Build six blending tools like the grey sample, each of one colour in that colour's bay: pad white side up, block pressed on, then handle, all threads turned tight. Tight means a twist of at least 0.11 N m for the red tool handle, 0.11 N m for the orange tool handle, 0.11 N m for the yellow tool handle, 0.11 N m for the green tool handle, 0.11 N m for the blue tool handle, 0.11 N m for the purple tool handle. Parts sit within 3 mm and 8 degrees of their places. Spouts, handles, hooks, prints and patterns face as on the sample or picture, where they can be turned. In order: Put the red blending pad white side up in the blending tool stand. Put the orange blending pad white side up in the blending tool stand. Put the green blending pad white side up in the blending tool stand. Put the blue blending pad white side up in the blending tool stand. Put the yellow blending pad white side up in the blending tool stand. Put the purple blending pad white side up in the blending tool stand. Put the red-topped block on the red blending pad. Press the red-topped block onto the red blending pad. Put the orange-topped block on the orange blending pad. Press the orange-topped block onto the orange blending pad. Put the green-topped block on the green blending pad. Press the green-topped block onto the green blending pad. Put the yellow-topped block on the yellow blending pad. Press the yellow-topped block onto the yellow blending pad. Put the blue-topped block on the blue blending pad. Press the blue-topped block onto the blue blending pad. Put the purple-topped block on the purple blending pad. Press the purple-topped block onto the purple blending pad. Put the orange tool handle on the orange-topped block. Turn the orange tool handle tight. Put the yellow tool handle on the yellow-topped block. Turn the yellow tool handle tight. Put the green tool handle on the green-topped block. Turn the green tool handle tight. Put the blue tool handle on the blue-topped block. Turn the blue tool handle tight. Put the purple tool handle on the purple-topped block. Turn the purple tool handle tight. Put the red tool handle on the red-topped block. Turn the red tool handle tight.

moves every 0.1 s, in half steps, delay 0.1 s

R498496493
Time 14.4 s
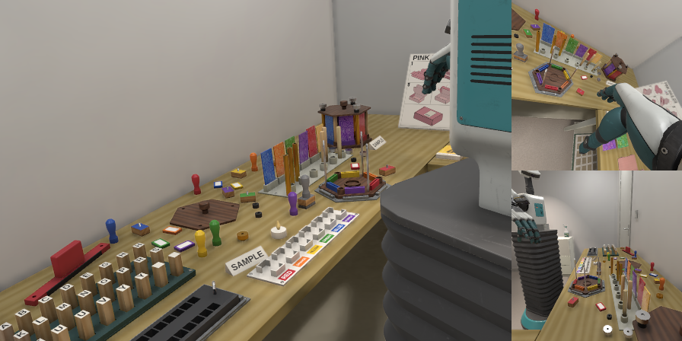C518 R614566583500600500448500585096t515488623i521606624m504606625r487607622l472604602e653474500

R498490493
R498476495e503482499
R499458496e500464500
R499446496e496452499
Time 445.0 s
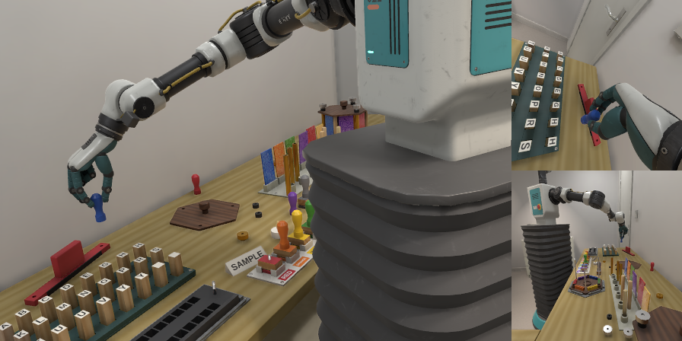C518 R405589510500600500412500453014t514530624i524560625m506559625r490543556l478542551e499514543

hold
hold
hold
hold
Rt504525491i497487495 B498501495
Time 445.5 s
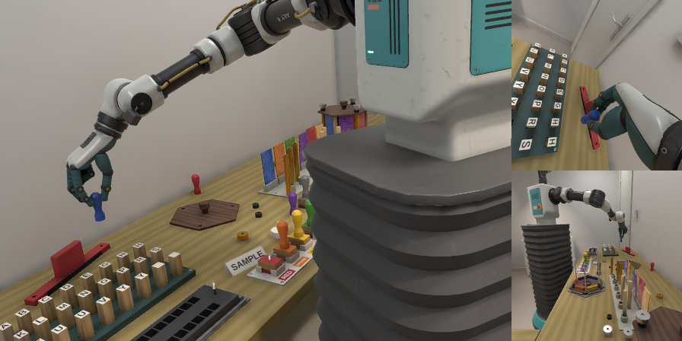C518 R405588509500600500413500451014t514530624i524560625m506559625r490543556l478542551e498512543

B495502486
R505496498 B490504475
B485506464
B481509453
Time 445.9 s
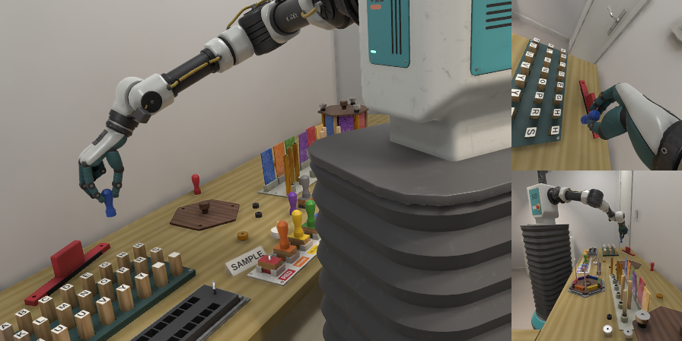C518 R413589519500600500410500457014t515530624i524560625m506559625r490543556l478542551e510513546

B477510443
B474512436
B471513429
B470515424
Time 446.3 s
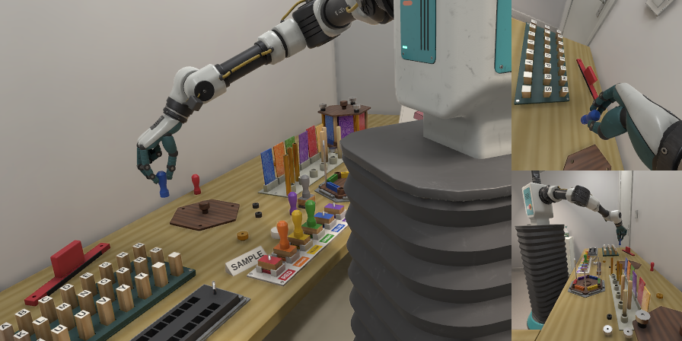C518 R445589543500600500403500474014t515530624i524560625m506559625r490543556l478542551e544513552

R505494498500500500500 B469515422
B468516419
B468516419
B469515422
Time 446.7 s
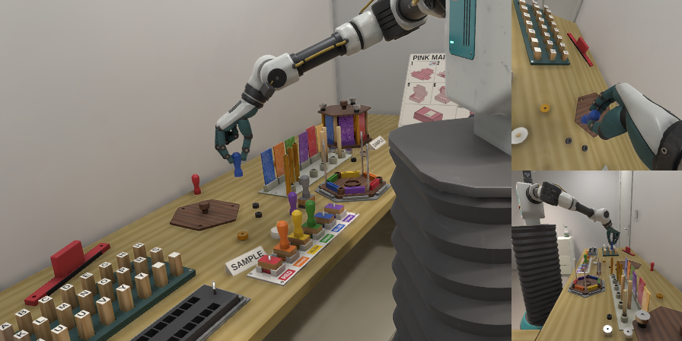C518 R489589564500600499400500497014t515530624i524560625m506559625r490543556l478542551e588513550

R499496496 B470514424
B473513430
B475512436
B478510446
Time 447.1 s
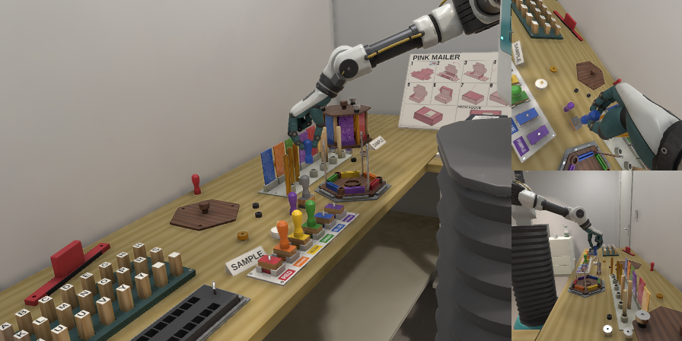C518 R532588574500600499402500518014t515530624i524560625m506559625r490543556l478542551e625514540

B482509454
B486507464
B490504476
B495502488
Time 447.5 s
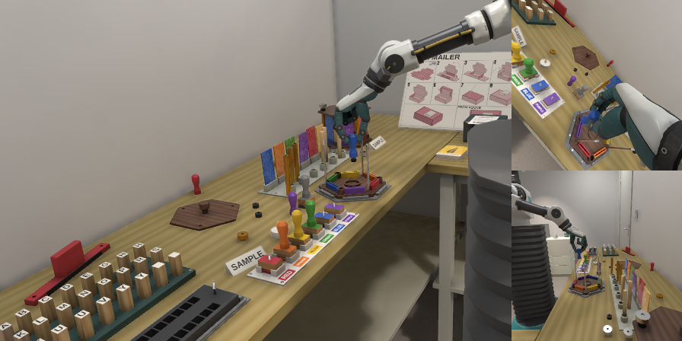C518 R555588575500600500404500529014t515530624i524560625m506559625r490543556l478542551e644514531

hold
hold
hold
hold
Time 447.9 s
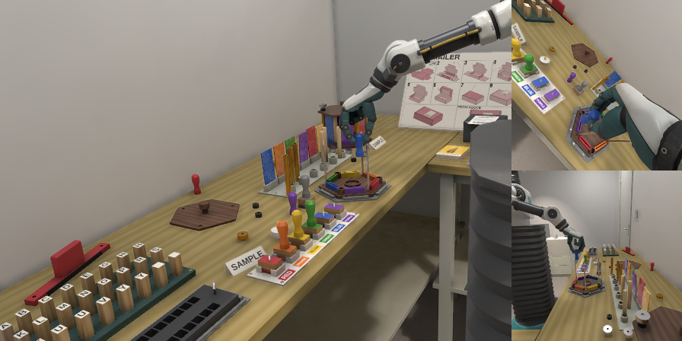C518 R556589576500600499404500529014t515530624i524560625m506559625r490543556l478542551e645514531

hold
R500496494500498500500
R491500484500482500500
R480504472500464500500
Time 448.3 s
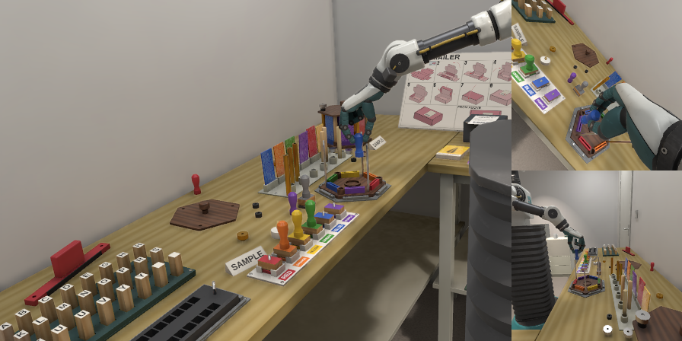C518 R555589575500600499403500525014t515530624i524560625m506559625r490543556l478542551e645517530

R468506459500448500500
R459508449500438500500
R456510446500432500500
R456510446502430501500
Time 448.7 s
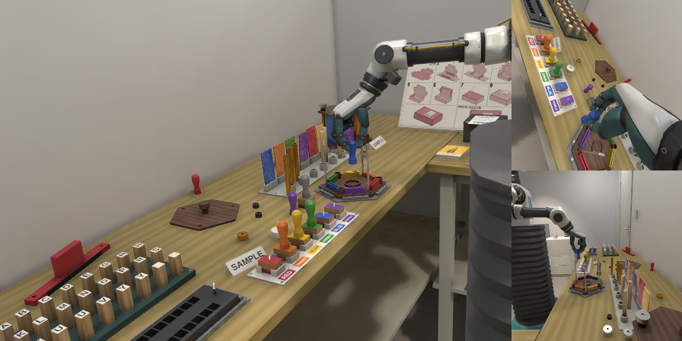C518 R548591566500600499401500483014t515530624i524560625m506559625r490543556l478542551e635536525

R457510447502430501500
R459510449500430500500
R459510449500432500500
R457510447500432500500
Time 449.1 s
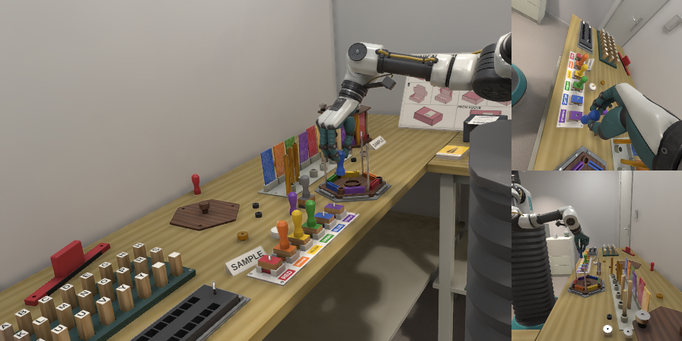C518 R538594555499600500422499437014t515530624i524560625m506559625r490543556l478542551e615548520

R459512447501432498500
R461516448501432498500
R462526451502434501500
R466536454500440500500
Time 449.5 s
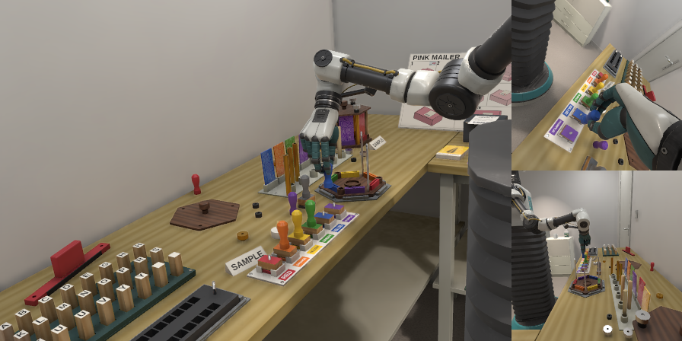C518 R530599545500600500461500408014t515530624i524560625m506559625r490543556l478542551e592551513

R477540469500460500500
R492538487
R503526497502496501500
hold
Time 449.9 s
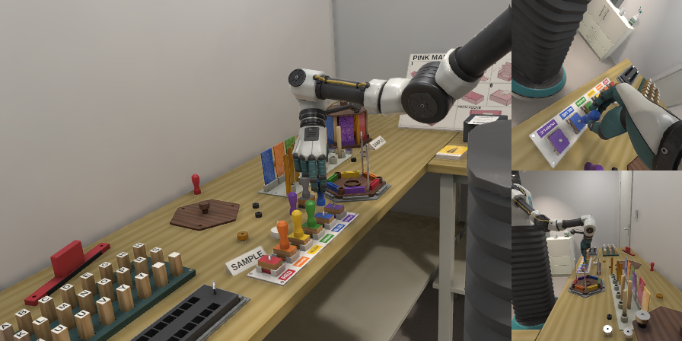C518 R526607541500600499478499402014t515530624i524560625m506559625r490543556l478542551e581550508

R503498499
hold
R501498496
hold
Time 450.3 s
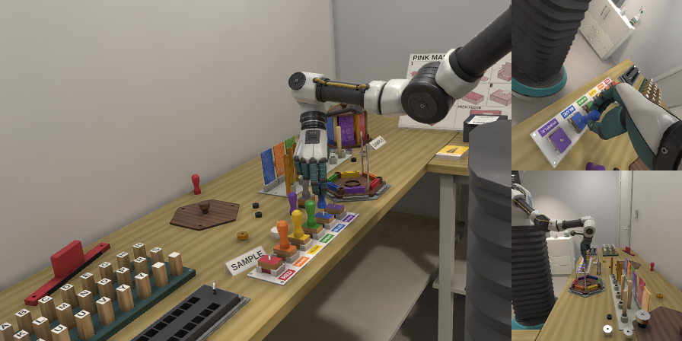C518 R527607541499600500479500402014t515530624i524560625m506559625r490543556l478542551e581550508

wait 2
R503496497
R506500496
R506502496
R505504498
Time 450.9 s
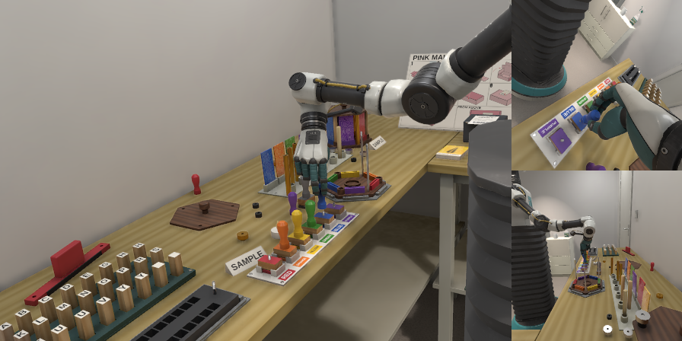C518 R527608541500600500478500402014t515530624i524560625m506559625r490543556l478542551e582551508

R503506497
R501508496
R501506496
R501504498
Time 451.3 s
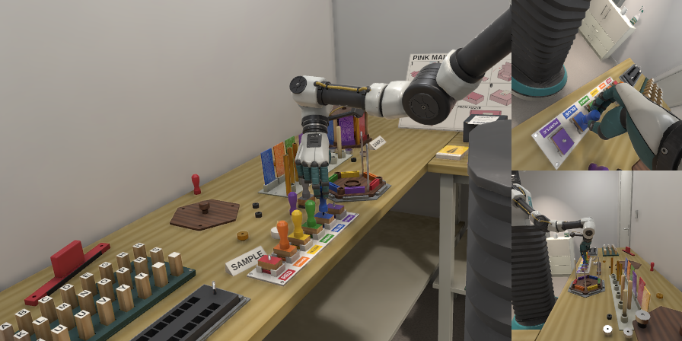C518 R527610541500600500478500402014t515530624i524560625m506559625r490543556l478542551e581551508

R501504498
R501502496
R501500496
R501498496
